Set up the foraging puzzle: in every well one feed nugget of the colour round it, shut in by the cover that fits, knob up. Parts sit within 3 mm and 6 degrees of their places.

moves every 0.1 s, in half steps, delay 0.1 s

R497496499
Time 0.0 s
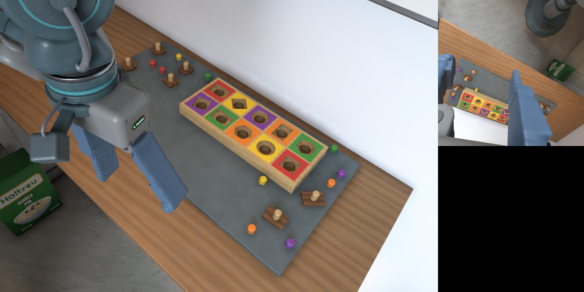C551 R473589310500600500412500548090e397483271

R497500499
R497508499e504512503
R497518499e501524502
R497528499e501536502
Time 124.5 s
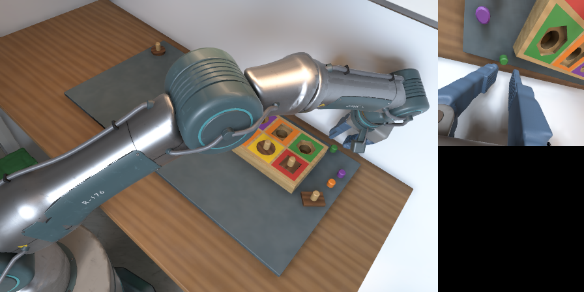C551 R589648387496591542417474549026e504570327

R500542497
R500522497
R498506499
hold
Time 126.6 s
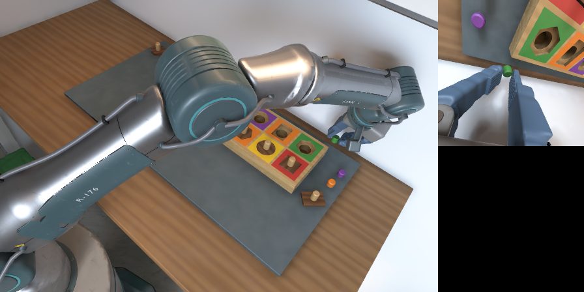C551 R583644385500591542421475555017e497560325

R418490476497512498500
R425508478497512498500
R452522486498510499500
R480526494498506499500
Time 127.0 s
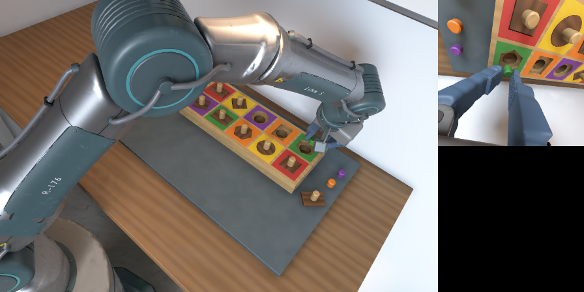C551 R569645380506591540426477563017e485547322

R494516498
R497502501500502500500
hold
hold
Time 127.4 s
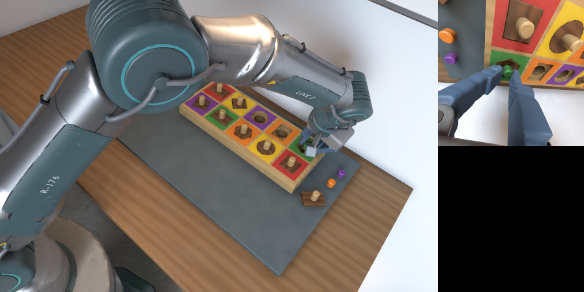C551 R569648380507592540427478564017e485547322

R498498499500500500503
hold
hold
R497496498
hold
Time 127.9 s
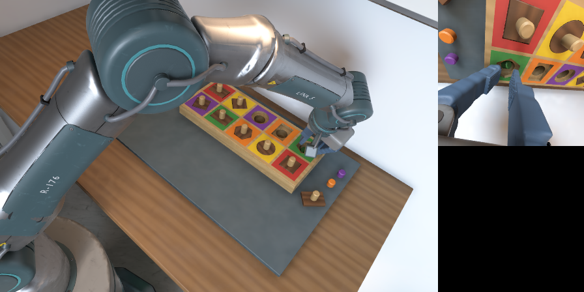C551 R569648380507592540427478564020e485548322

hold
hold
hold
hold
R507478493495498504500
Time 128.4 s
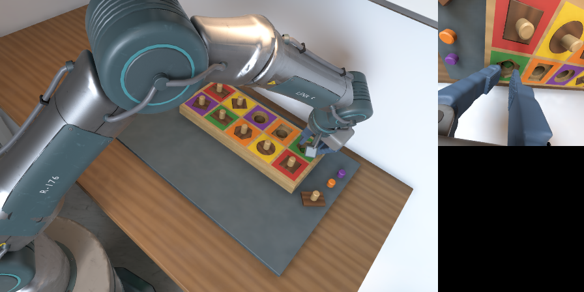C551 R569648380507592540427478564020e485547322

R521462482491496511506
R542468465486494517500
R558488452482494519500
R568502447482494519500
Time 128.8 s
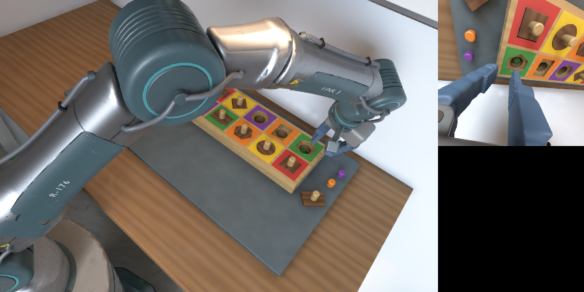C551 R577642373495595530427476564026e494556323

R563510449483492520500
R543524462484494518500
R523534477485496513500
R506522489491496508500
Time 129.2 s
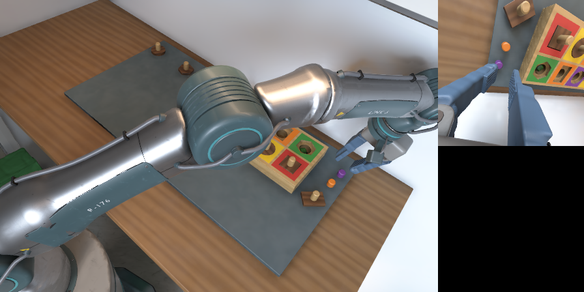C551 R588647365481596518427474564026e510578325

R498506496
hold
hold
R497522497
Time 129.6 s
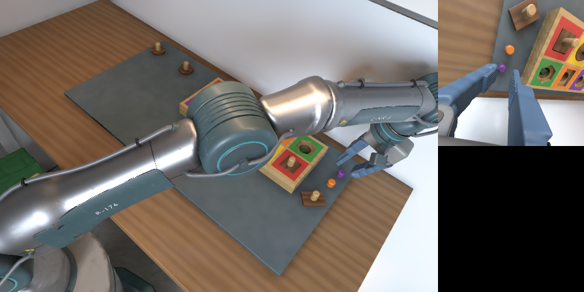C551 R588648365480596517427473563026e511581325

R495544496
R495540496
R497520497
R498508499
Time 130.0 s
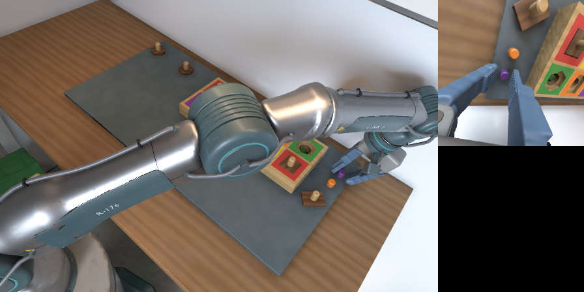C551 R588656364479596517427473563026e511582325

R498502499
hold
R497496497498500499491
hold
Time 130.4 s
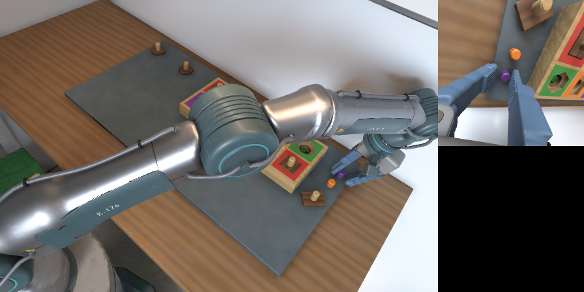C551 R588657364480597517427474563026e511582325

hold
hold
R497492500
R497476500
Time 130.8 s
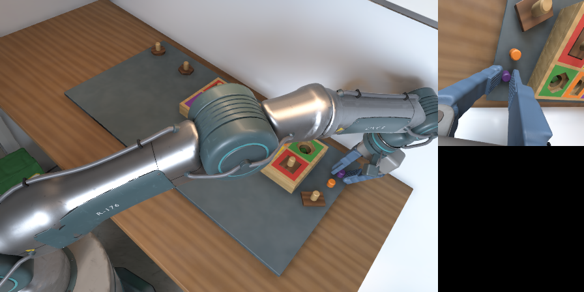C551 R588656364480597516427474563017e511582325

R497460500
R496466499
hold
hold
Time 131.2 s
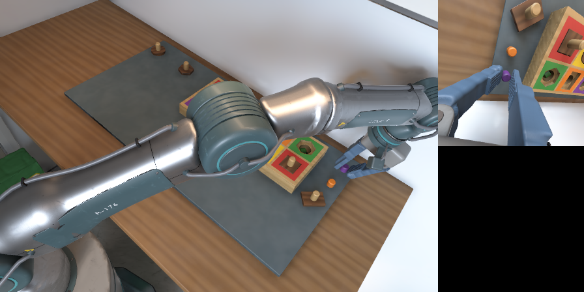C551 R588651364480597516427474563017e511581325

hold
hold
R484470510
R468448523500500497500
R443448541
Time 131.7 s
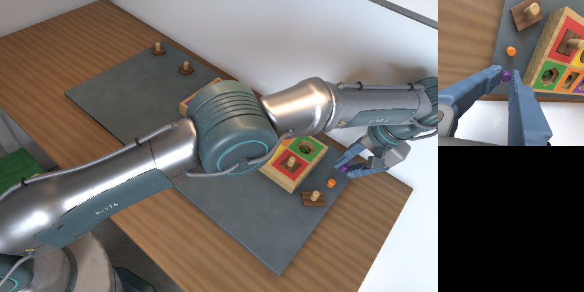C551 R586647366480597516427474563017e508576326

R424468554498500499500
R416482563498500499500
R416492563498500499500
R416494562498500499500
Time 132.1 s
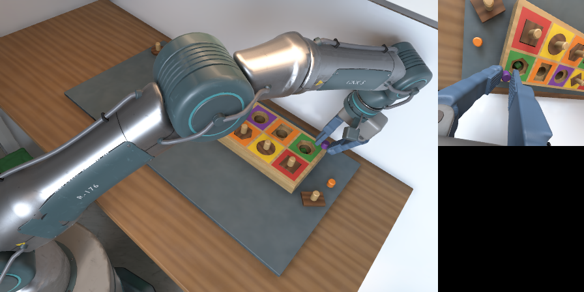C551 R571642378482597515427476564017e495561331

R416496562498500499500
R414496563
R414498563500500497500
R418508561
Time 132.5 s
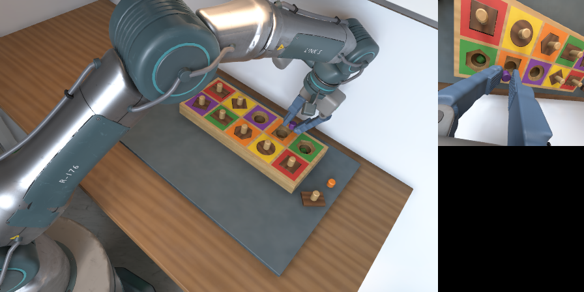C551 R552642392483598514426478564017e484552336

R426518555498500499500
R453530533
R478534513
R493522502
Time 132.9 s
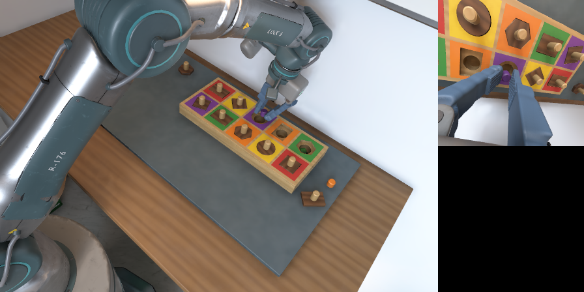C551 R540646402484598513426480564017e479550340

R497504500
hold
hold
hold
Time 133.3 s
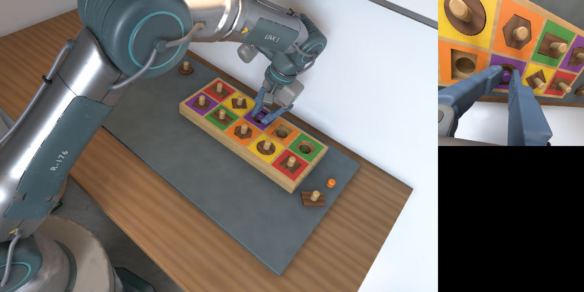C551 R540649402484598513426479564017e480551340

R498498499500500500503
hold
hold
hold
hold
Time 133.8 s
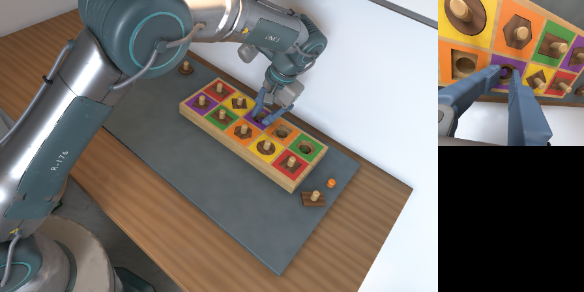C551 R540649402484598513426479564020e480551340

hold
hold
R492466506500498497500
R480438517498498496506
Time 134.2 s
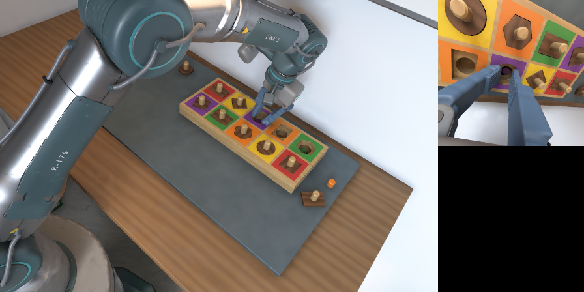C551 R540649402484598513426479564020e479550340

R457438539496496496500
R436460561496496496500
R426482573497496497500
R422490575499496496500
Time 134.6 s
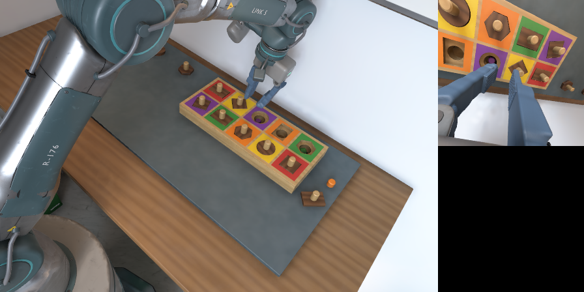C551 R529638412487599510424483563026e471547344

R422496572499496496500
R421496574497494497500
R422498574497494497500
R422498574499496496500
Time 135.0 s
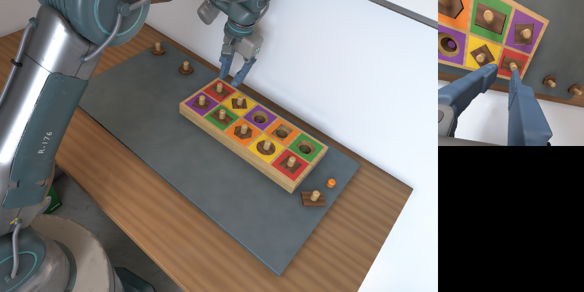C551 R515638426489599508422487561026e465548350

R423498573499496496500
R422498572497496497500
R423498573497496497500
R423498573499496496500
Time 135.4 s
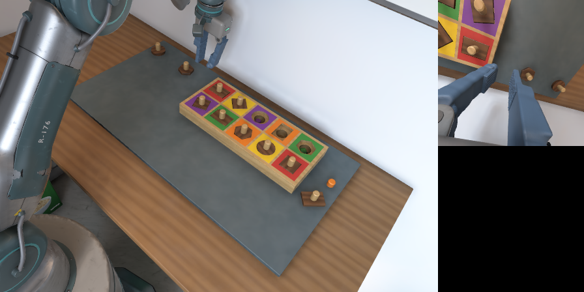C551 R496638445492600504419491558026e456553362

R423498574499496496500
R425498573498494497500
R425500573498494497500
R424504572499496496500
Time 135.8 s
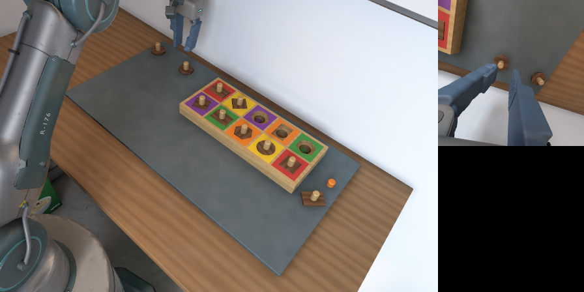C551 R480638461496600502417495555026e449562373

R425516571499496496500
R433528565498496497500
R455544544499496498500
R475548521501496497500
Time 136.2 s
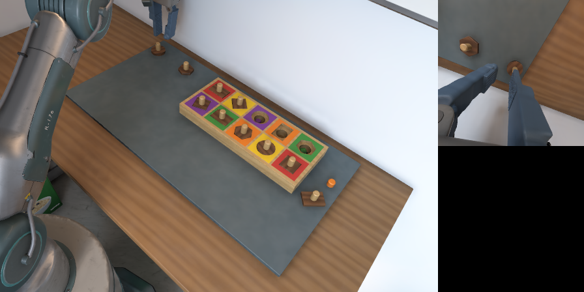C551 R464643477499600500415499553026e443576385

R493528504
hold
hold
hold
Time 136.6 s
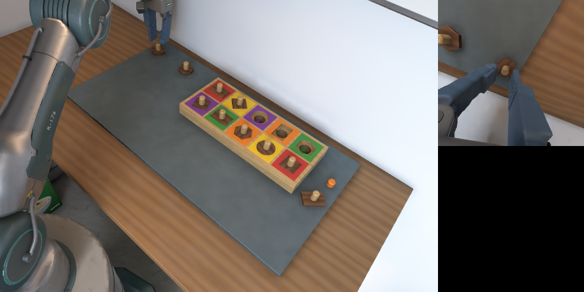C551 R463648478500600500414500552026e442578386

hold
hold
R501498495
hold
R501496495
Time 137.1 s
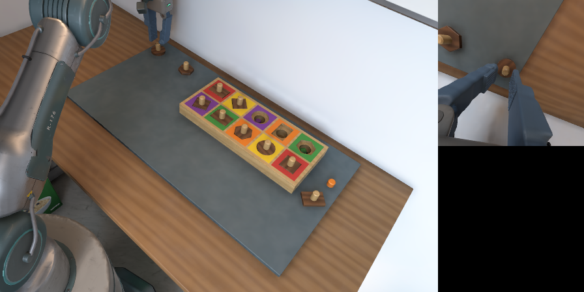C551 R463649478500600500414500552026e442577386

hold
hold
hold
R502518496
R504536495
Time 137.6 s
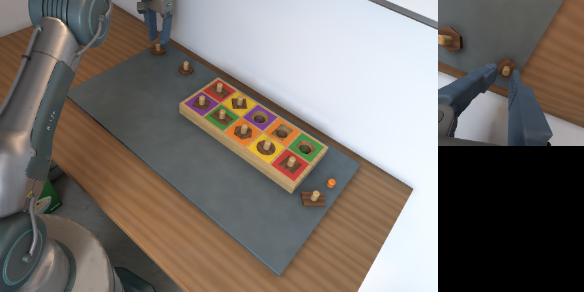C551 R463649478500600500414500552026e442577386

R503536493
R501518495
R501504495
R501498497
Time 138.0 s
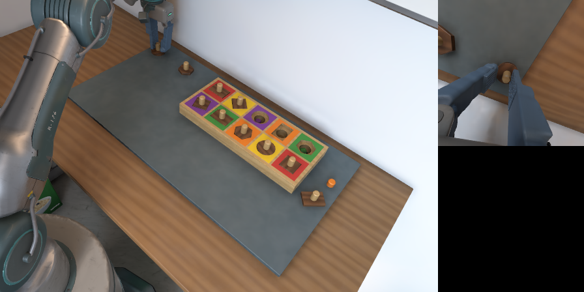C551 R463655477500600500414500552026e443578386

hold
R501498497500500500486
hold
hold
hold
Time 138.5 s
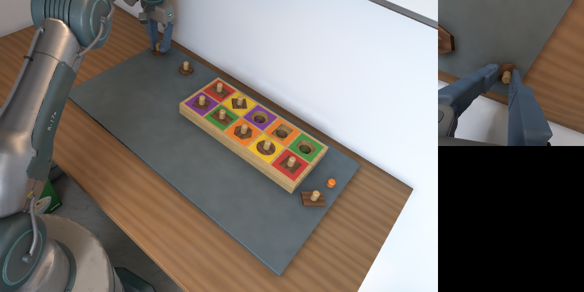C551 R464656478500600500414500552015e443578386

R501484497
R501464497
R501460497
R500478496
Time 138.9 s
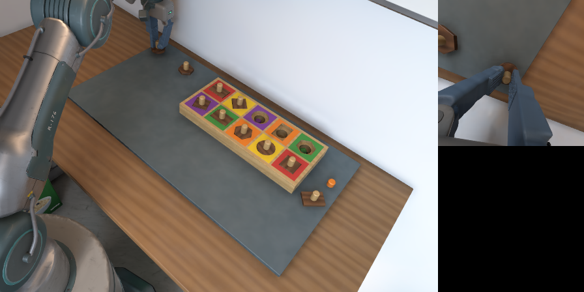C551 R464651478500600500414500552015e443577385

hold
hold
hold
R509466488
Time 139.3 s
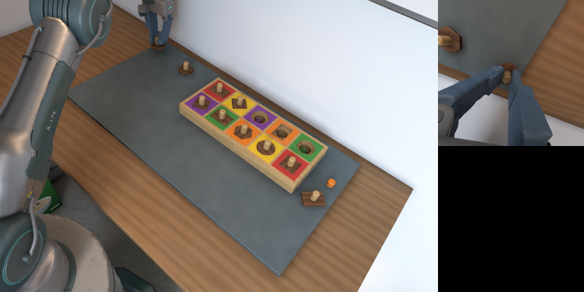C551 R464650478500600500414500552015e443577385

R522438478
R542430456
R559446439
R571462427
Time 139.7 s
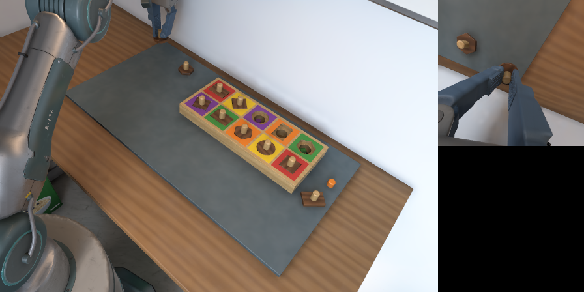C551 R468641473500600500414500552015e444570381

R573478423
R575488422
R576494421
R576496421500500500500
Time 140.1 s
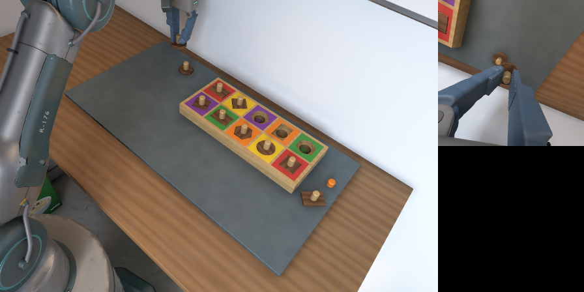C551 R484635457500600500414500552015e450558369

R576496421
R574496422
R574498422
R574498422
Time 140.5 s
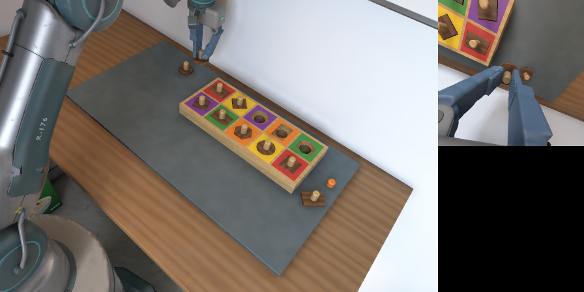C551 R503635439499600501414499551015e458549356

R577496423500500500500
R574496422
R574498422
R574500422
